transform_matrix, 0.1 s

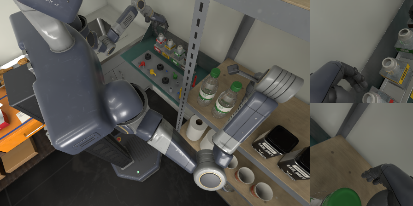R 493 -355 1230, 0 0 -100, 94 34 0, 96, tips 15 -12 123, 21 106 124, 4 106 125, -13 107 122, -28 104 102. L 584 335 1061, 5 0 -100, -92 38 -5, 32, tips 15 -22 125, 24 -69 126, 6 -68 125, -10 -42 57, -22 -41 51. Base. Camera 59 -432 1744, 23 43 -87, 82 -57 -7
right matrix: -0.337 0.942 -0.004 0.493 0.942 0.337 -0.001 -0.355 0.000 -0.005 -1.000 1.230; gripper: 0.096; thumb: 0.015 -0.012 0.123; index: 0.021 0.106 0.124; middle: 0.004 0.106 0.125; ring: -0.013 0.107 0.122; little: -0.028 0.104 0.102
left matrix: -0.378 -0.924 0.052 0.584 -0.925 0.379 0.004 0.335 -0.024 -0.047 -0.999 1.061; gripper: 0.032; thumb: 0.015 -0.022 0.125; index: 0.024 -0.069 0.126; middle: 0.006 -0.068 0.125; ring: -0.010 -0.042 0.057; little: -0.022 -0.041 0.051
base: 0.000 0.000 0.000

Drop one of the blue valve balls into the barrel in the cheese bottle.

right matrix: -0.335 0.942 -0.004 0.493 0.942 0.335 -0.001 -0.355 0.000 -0.004 -1.000 1.230
left matrix: -0.358 -0.933 0.046 0.568 -0.933 0.359 0.005 0.305 -0.021 -0.041 -0.999 1.071; gripper: 0.039; thumb: 0.015 -0.020 0.124; index: 0.024 -0.074 0.125; middle: 0.006 -0.074 0.125; ring: -0.010 -0.040 0.062; little: -0.022 -0.040 0.056
